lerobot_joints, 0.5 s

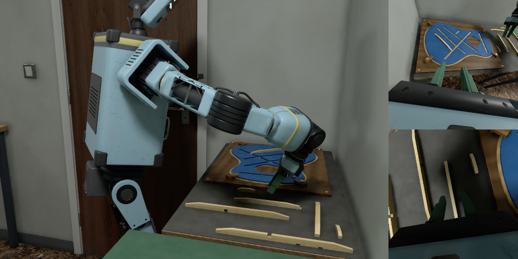R joints 57 75 -66 88 -77 92 -131, 316 -473 911, -37 31 -88, 64 77 0, 36. L joints 23 32 -12 137 58 -80 172, 389 137 1060, 47 -66 -58, -82 -57 -1, 36. Torso joints 511. Base. Camera -332 -1340 1360, 39 89 -24, 92 -40 0
{"right_j1.pos": 57.0, "right_j2.pos": 75.5, "right_j3.pos": -65.6, "right_j4.pos": 87.8, "right_j5.pos": -77.2, "right_j6.pos": 91.7, "right_j7.pos": -131.5, "right_grip.pos": 33, "left_j1.pos": 23.4, "left_j2.pos": 31.8, "left_j3.pos": -11.7, "left_j4.pos": 137.0, "left_j5.pos": 58.4, "left_j6.pos": -80.4, "left_j7.pos": 172.1, "left_grip.pos": 33, "t1.pos": 510.6, "forward.pos": 0.0, "left.pos": 0.0, "turn_left.pos": 0.0}

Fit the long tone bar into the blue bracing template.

{"right_j1.pos": 55.8, "right_j2.pos": 74.6, "right_j3.pos": -66.1, "right_j4.pos": 86.4, "right_j5.pos": -77.8, "right_j6.pos": 90.4, "right_j7.pos": -133.1, "right_grip.pos": 33, "left_j1.pos": 23.4, "left_j2.pos": 31.8, "left_j3.pos": -11.7, "left_j4.pos": 137.0, "left_j5.pos": 58.4, "left_j6.pos": -80.4, "left_j7.pos": 172.1, "left_grip.pos": 33, "t1.pos": 510.6, "forward.pos": -0.3, "left.pos": 0.0, "turn_left.pos": 0.0}
